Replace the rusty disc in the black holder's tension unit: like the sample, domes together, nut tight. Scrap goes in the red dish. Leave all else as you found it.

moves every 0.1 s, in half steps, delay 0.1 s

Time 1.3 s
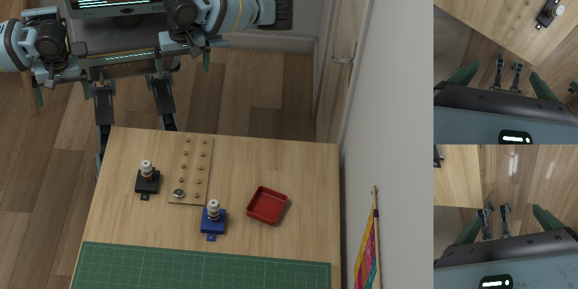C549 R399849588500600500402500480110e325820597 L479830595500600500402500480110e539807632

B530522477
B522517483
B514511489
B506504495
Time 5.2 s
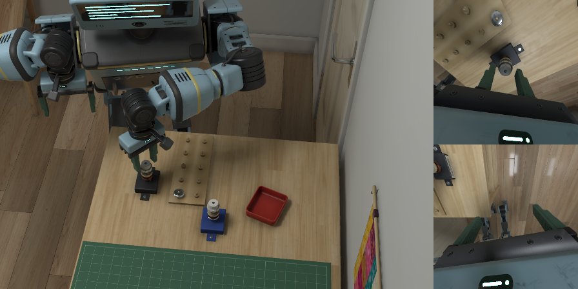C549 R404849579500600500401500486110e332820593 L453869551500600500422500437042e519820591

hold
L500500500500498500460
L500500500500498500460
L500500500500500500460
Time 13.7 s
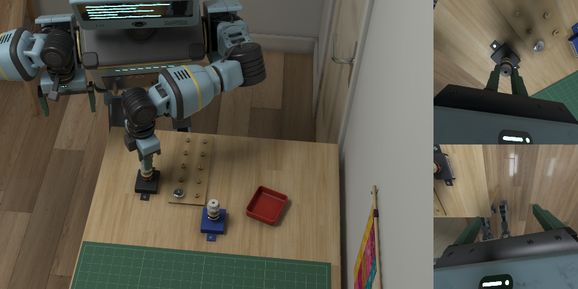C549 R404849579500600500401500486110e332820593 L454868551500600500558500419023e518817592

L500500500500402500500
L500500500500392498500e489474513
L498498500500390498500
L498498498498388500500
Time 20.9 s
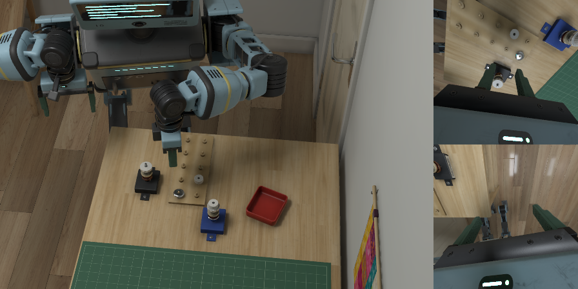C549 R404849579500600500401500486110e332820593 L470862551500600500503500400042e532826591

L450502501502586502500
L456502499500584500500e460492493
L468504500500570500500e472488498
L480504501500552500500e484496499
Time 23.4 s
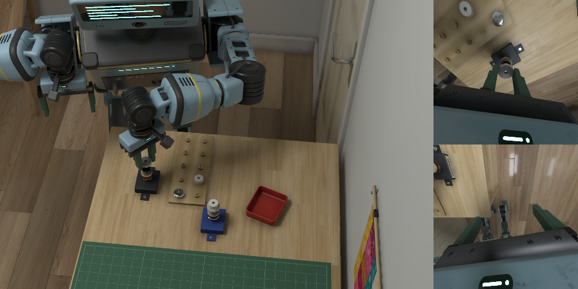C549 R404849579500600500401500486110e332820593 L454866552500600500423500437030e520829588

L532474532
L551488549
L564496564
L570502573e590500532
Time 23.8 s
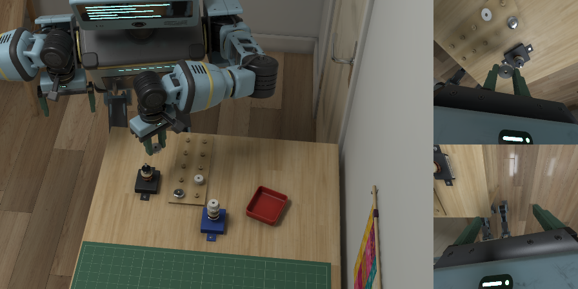C549 R404849579500600500401500486110e332820593 L462861560500600500423500437030e527826590

L570508571e586502536
L560520562e574508533
L543538545502500500500e557524522
L526556528e541530513
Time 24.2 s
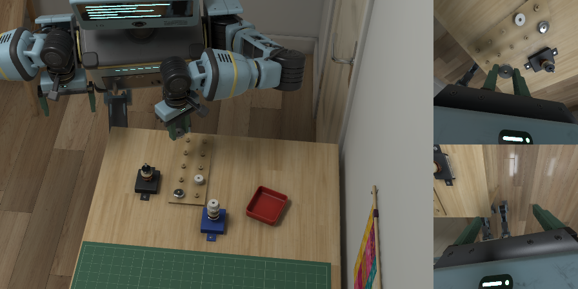C549 R404849579500600500401500486110e332820593 L476864574500600500423500437030e546827597

L513566513
L504564504500500500500
L500560502
L500548500
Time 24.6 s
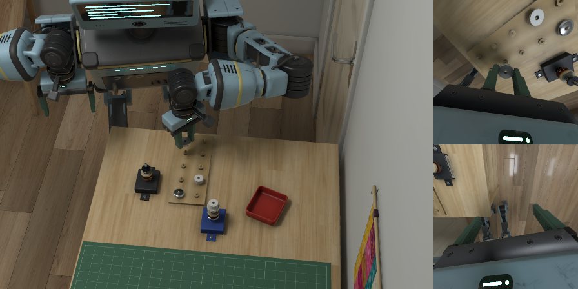C549 R404849579500600500401500486110e332820593 L479878577500600500423500437030e551834598

L500530500
L500516500
L500512500
L500514500
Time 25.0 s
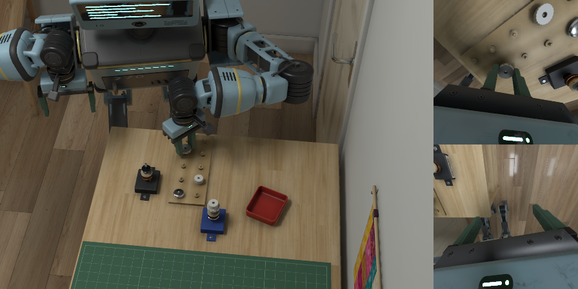C549 R404849579500600500401500486110e332820593 L479884577500600500423500437030e552838597

L500512500
L500510500
hold
hold
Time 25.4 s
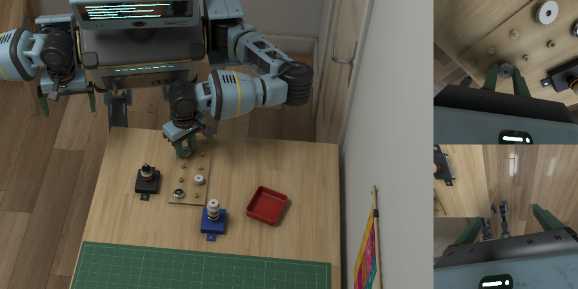C549 R404849579500600500401500486110e332820593 L479886577500600500423500437030e552839597

L500502500
L500504500
hold
hold
L500500500
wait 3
L500500500500500500511
hold
hold
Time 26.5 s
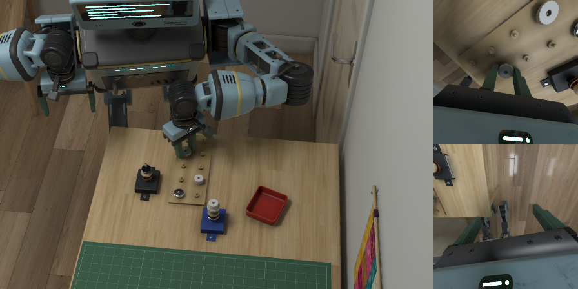C549 R404849579500600500401500486110e332820593 L479886577500600500423500437041e552839597

hold
L500494500
L500476500
L500452498
L498426498
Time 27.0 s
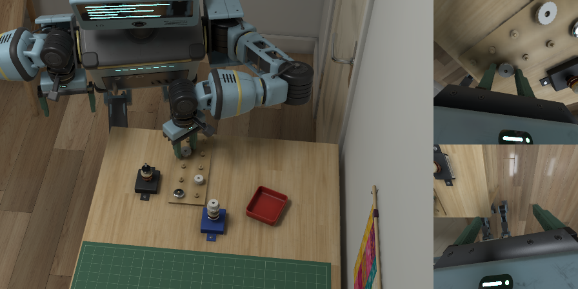C549 R404849579500600500401500486110e332820593 L479884577500600500423500437041e552838597

L492412494
L481416483
L466438466e455462487
L449462447e435474476
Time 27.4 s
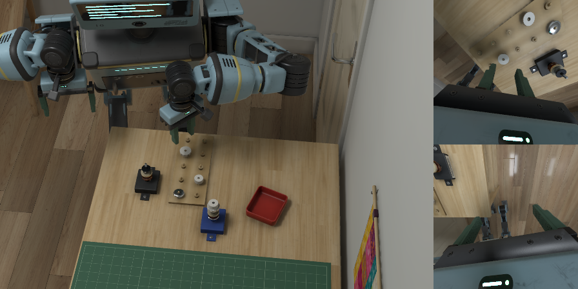C549 R404849579500600500401500486110e332820593 L477867575500600500423500437041e548830597

L436482432e420484469
L429496425
L432504430
L442514442
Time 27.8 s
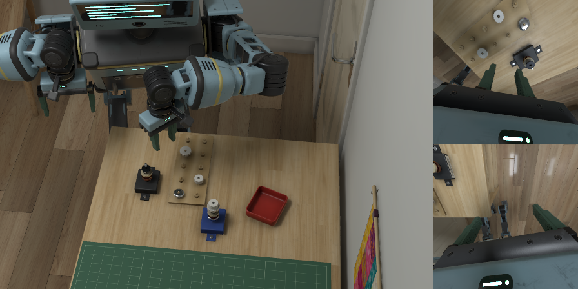C549 R404849579500600500401500486110e332820593 L464861561500600501423500437041e532826591

L457528457
L477550477
L491564489
L498562496
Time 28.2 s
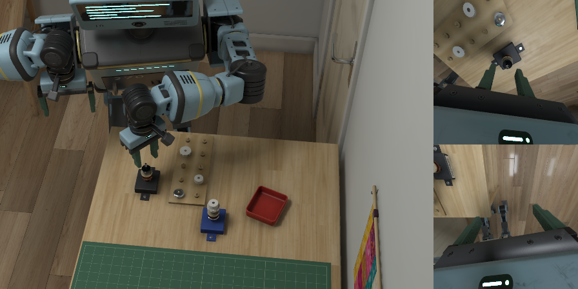C549 R404849579500600500401500486110e332820593 L454867552500600500423500437041e520829587

L500548498
L500526500
L500510500
hold
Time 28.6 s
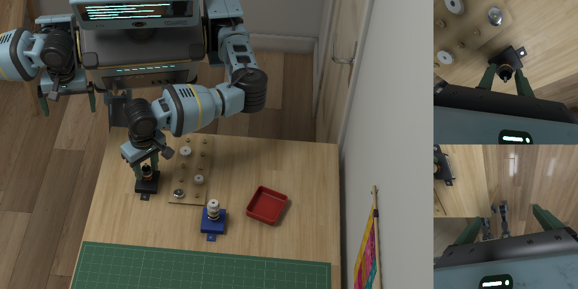C549 R404849579500600500401500486110e332820593 L454878551500600500423500437041e521835586

hold
hold
L500498502500500500460
L500500502500500500460
L500500500500500500464
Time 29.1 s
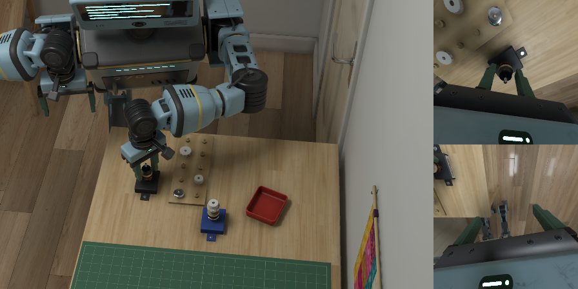C549 R404849579500600500401500486110e332820593 L454878551500600500423500437036e521835586

hold
L500494500
L500476500
L500454500
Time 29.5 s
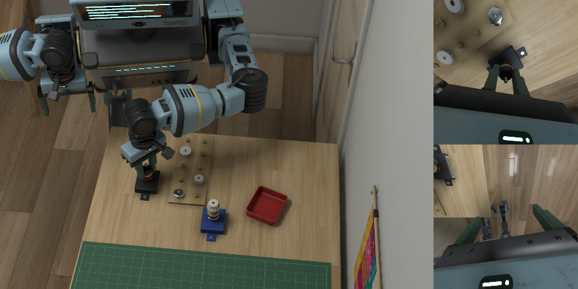C549 R404849579500600500401500486110e332820593 L454877551500600500423500437028e521835586

L500436500
L506434502
L517448509
L535470518e533476514
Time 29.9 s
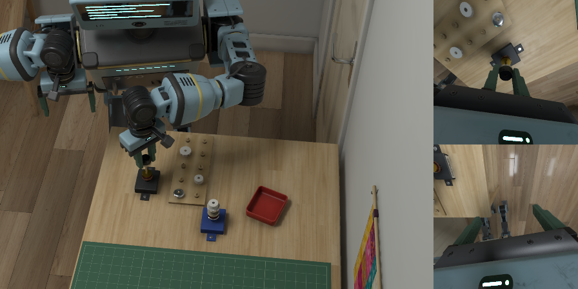C549 R404849579500600500401500486110e332820593 L454864552500600500422500437028e521828588

L558486532e563490518
L574498541e581504521
L579510543e587510526
L570522538
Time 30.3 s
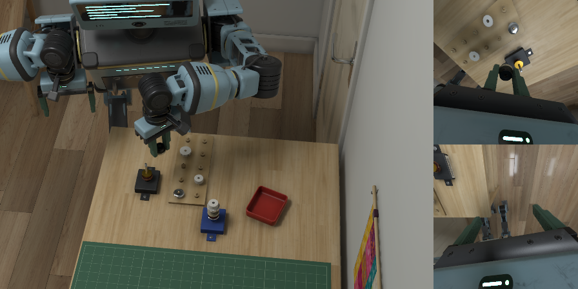C549 R404849579500600500401500486110e332820593 L465861558500600499423500437028e532827591

L548540529
L529556518
L514564507
L506564500
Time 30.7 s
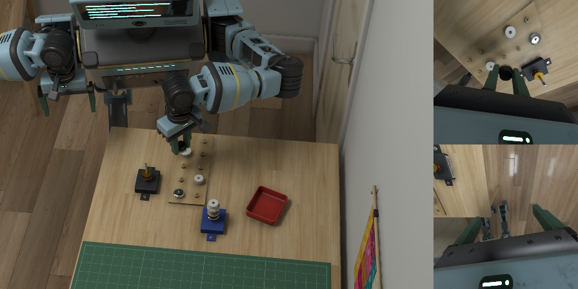C549 R404849579500600500401500486110e332820593 L477870564500600500423500437028e545832595

L500556500
L500544500
L500530500
L500518500
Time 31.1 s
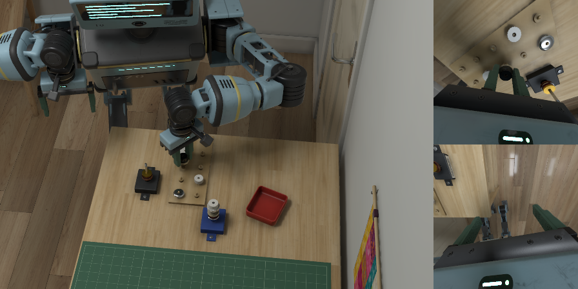C549 R404849579500600500401500486110e332820593 L478882564500600500422500437028e547838594

L500512500
L500512500
L500512500
L500510500
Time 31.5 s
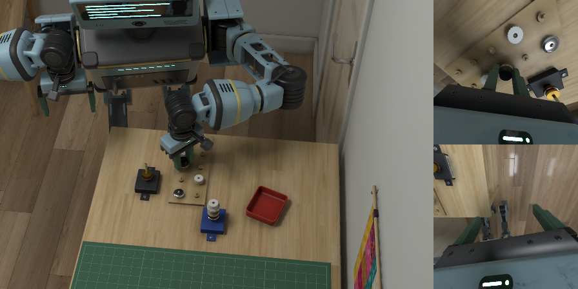C549 R404849579500600500401500486110e332820593 L478885565500600500423500437028e548840594

hold
L500504500
hold
hold
L500500500
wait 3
L500500500500500500513
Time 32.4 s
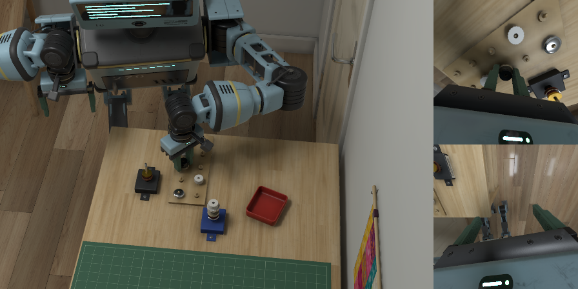C549 R404849579500600500401500486110e332820593 L478886565500600500423500437028e548841594

hold
hold
hold
L500496500
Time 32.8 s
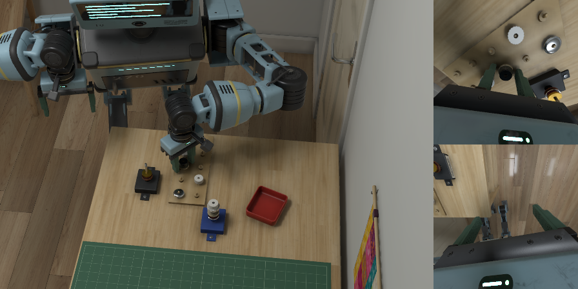C549 R404849579500600500401500486110e332820593 L478886565500600500423500437041e548841594

L500482500
L500462500
L500436500
L496420498
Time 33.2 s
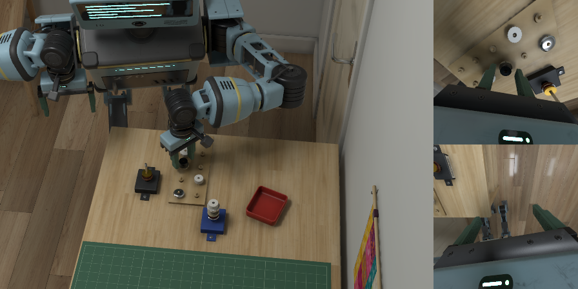C549 R404849579500600500401500486110e332820593 L478880565500600500423500437041e548839594

L485418491
L469430482498500504500
L446452469491500511500
L429472457485500517500e457486485
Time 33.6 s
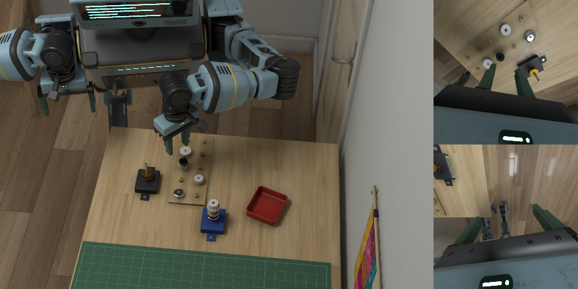C549 R404849579500600500401500486110e332820593 L473864562497600498423497437041e542831594

L423492453485500517500e453492483
L427506455487500515500
L446528469491500511500
L469546480494500506500
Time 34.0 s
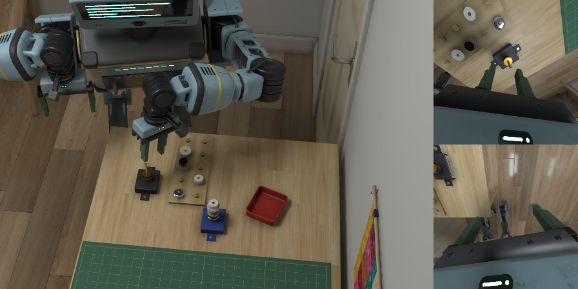C549 R404849579500600500401500486110e332820593 L457863553486598489424482438041e532829590

L487560491
L496564498498500502500
L500560500
L500548500
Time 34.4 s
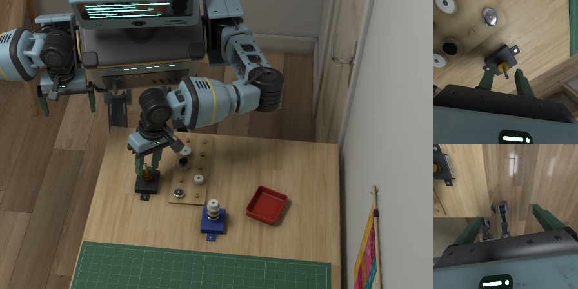C549 R404849579500600500401500486110e332820593 L454876551484598487424479438041e532836588

L500528502
L500512500
hold
L500500500
